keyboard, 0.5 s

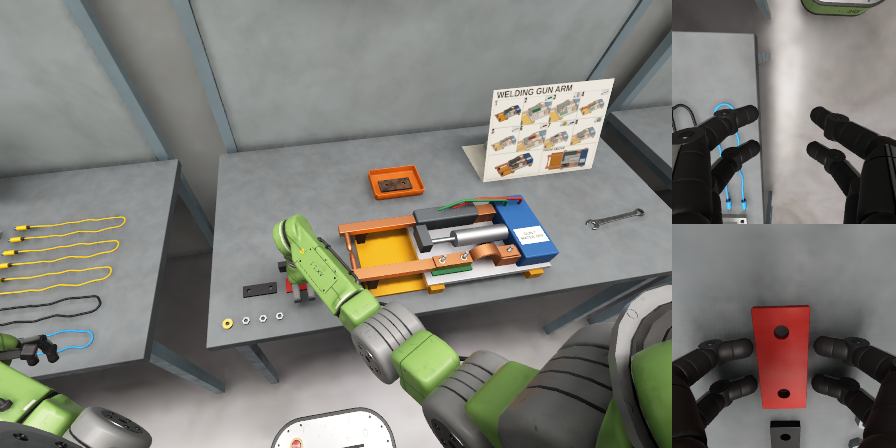R -91 835 386, 0 100 0, 17 0 -99, 47, tips 18 -31 130, 18 31 130, -18 32 130, -18 -32 130. L -565 656 115, 0 100 0, 16 0 -99, 45, tips 19 31 146, 18 -31 146, -18 -31 147, -18 31 146. Base. Head -9 54. Camera 821, 0 81 58, 100 0 0

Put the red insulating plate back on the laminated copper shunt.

R> x25 thumb 0 14 -5 index 0 -21 -8 middle 0 -21 -9 ring 0 21 -9
